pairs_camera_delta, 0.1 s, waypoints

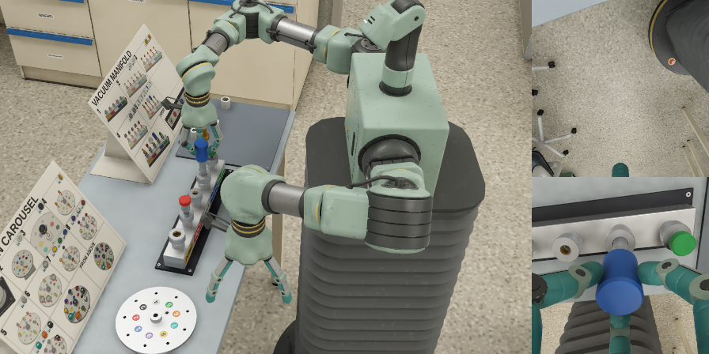R -169 -80 1773, -1 73 68, 76 -44 48, 30, tips 0 -24 146, 20 12 146, -20 11 146. L -32 196 1299, -1 73 68, 0 -68 73, 142, tips 0 82 147, 71 -41 147, -71 -41 147. Base. Camera 2190, 1 -73 -68

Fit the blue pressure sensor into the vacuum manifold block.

R: position x=+0 y=+5 z=+5 rotation rx=+0.3 ry=+0.0 rz=+0.4 grip=-15 thumb thumb_x=+0 thumb_y=+9 thumb_z=-3 index index_x=-13 index_y=-6 index_z=-6 middle middle_x=+13 middle_y=-7 middle_z=-6 | L: position x=+0 y=+0 z=+0 | base forward=+0 left=+0 turn_left=+0.0
